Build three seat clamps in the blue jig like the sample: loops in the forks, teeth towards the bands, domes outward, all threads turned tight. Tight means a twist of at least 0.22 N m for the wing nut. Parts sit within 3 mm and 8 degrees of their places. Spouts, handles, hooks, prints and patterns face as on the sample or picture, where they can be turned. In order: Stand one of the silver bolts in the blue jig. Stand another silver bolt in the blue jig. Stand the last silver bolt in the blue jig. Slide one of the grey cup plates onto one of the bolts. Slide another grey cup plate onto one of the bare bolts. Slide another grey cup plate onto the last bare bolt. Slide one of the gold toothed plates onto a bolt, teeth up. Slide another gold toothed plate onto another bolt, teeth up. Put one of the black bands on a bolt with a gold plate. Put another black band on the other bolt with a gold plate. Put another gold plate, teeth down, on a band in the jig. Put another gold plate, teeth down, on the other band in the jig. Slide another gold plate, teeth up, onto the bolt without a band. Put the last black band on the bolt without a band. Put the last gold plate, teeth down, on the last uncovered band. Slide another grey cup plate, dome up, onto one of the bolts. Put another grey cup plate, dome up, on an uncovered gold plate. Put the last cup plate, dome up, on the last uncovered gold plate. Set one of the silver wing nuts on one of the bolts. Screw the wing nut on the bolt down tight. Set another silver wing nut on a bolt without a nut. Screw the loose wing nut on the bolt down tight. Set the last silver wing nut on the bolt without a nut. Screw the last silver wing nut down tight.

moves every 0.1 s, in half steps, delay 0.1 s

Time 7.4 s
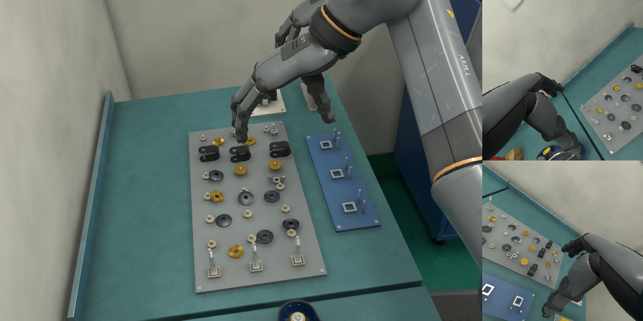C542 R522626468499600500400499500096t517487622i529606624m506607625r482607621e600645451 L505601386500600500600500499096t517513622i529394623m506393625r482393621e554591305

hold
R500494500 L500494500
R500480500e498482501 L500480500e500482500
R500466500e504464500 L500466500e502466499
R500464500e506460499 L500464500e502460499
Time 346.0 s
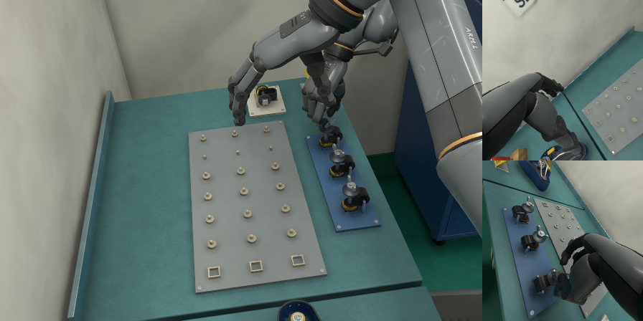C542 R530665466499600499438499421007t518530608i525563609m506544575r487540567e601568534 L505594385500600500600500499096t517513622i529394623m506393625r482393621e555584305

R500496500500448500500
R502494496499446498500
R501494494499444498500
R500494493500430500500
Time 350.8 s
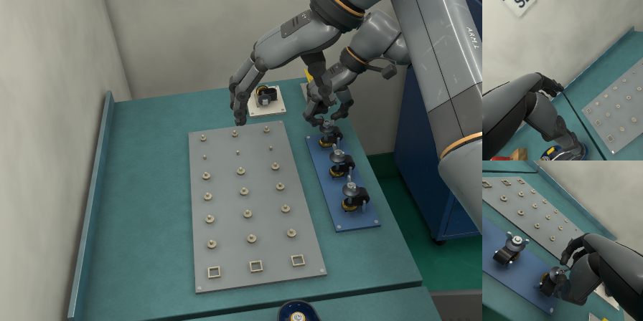C542 R530667467499600500407499463008t518529607i525563609m506544575r487540567e616587532 L506594386499600500600501499096t517513622i529394623m506393625r482393621e555584305

R496492500498434501500
R500492500498444501500
R499492503500446500500
R498494504500446500500
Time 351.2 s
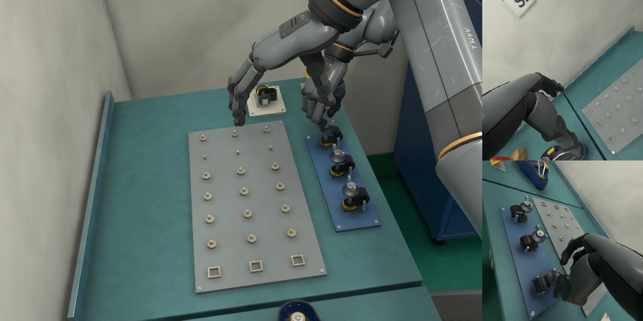C542 R530666466499600499433498426009t518528607i525563609m506544575r487540567e605573535 L505594386500600500600500499096t517513622i529394623m506393625r482393621e554584305

R498496501500446500500
R501494497499444498500
R501494494499444498500
R501494494500430500500
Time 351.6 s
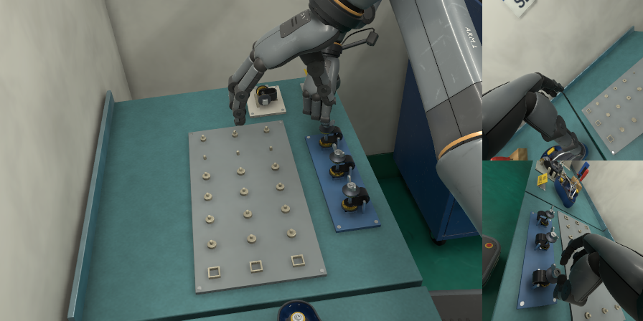C542 R529665467498600499467499405009t518528607i525563609m506544575r487540567e596567534 L505594386500600500600500499096t517513622i529394623m506393625r482393621e554584305

R501498494500406500500
R501498494500388500500
R500498496500382500500
R501500497501380502500
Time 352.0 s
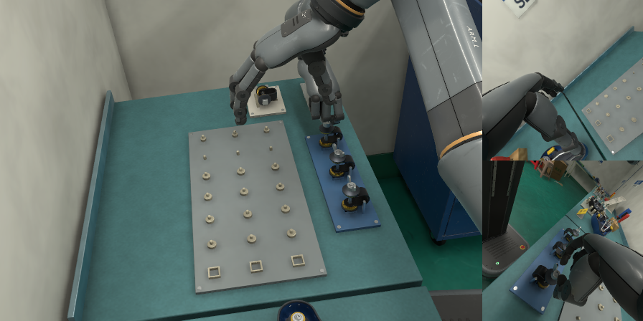C542 R530664466498600498541499409009t518528607i525563609m506544575r487540567e583579529 L506594386500600500600500499096t517513622i529394623m506393625r482393621e554584305

R503500498503380501500e424534453
R504500500503382501500
R504500500504382502500
R504506500504382502500
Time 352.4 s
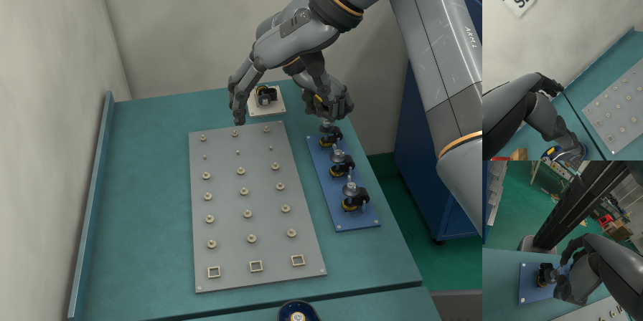C542 R530664465499600497596500473009t518528607i525563609m506544575r487540567e569585520 L505594386500600500600500499096t517513622i529394623m506393625r482393621e555584305

R503512501502380503500e459510464
R501518502503432501500
R498520501503526501500
R498516501502594499500
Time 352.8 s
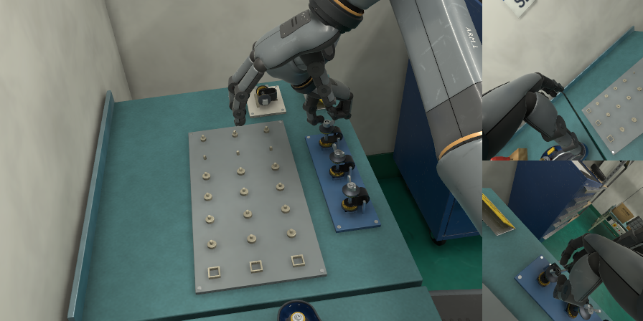C542 R531667465499600498595501532009t518528607i525563609m506544575r487540567e564587515 L505594385500600500600500499096t517513622i529394623m506393625r482393621e555584305

R497508502500616500500
R495502503500620500500
R495500503499620498500e558478544
R497500502499620498500i500501500
